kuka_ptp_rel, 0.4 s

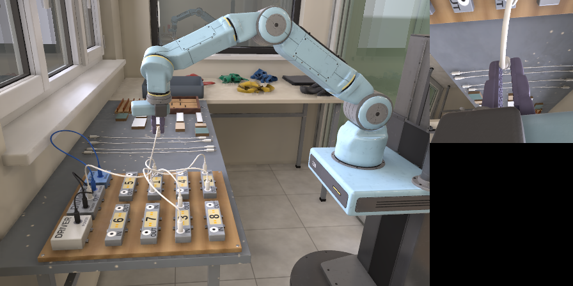R joints 1 49 10 66 -39 77 -108, 704 13 165, 2 -14 -99, 99 16 0, 10. Torso joints 468. Camera 641 968 500, -10 -92 -37, -99 10 2

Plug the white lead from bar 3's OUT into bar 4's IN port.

PTP_REL {A1 9.92, A2 -0.07, A3 15.11, A4 9.39, A5 20.37, A6 -8.05, A7 -3.26}
GRIP(0.0)
